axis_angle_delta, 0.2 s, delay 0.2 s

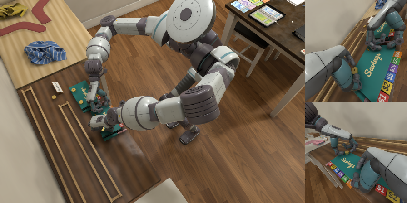R 645 -118 22, -18 62 -77, 96 29 1, 6, tips 27 40 132, 26 77 134, 9 54 91. L 727 -1 30, 1 -1 -100, -72 69 -1, 19, tips 24 -31 133, 25 -86 135, 9 -55 93. Camera 874 633 1218, -34 -43 -83, -80 60 1

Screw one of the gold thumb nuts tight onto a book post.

right position: 0.0 0.1 -0.6; rotation: -0.53 0.58 0.62 0.3; gripper: 0.7; thumb: -0.2 -0.1 0.1; index: 0.0 0.1 0.1; middle: 0.0 0.0 0.0
left position: 0.1 0.1 -0.1; rotation: 0.00 0.00 1.00 17.7; thumb: 0.0 0.0 0.0; index: 0.0 0.0 0.0; middle: 0.0 0.0 0.0
